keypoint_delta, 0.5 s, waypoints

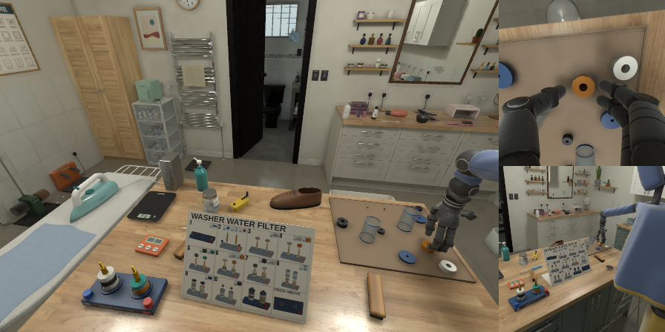R 732 723 634, 0 100 0, -34 0 -94, 56, tips 0 -40 177, 15 39 178, -15 38 178. Base. Camera 788, 0 51 86, 100 1 0

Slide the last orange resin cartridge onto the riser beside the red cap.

R499532499501499505498499496t500500500i500500500m500500500 B500500500
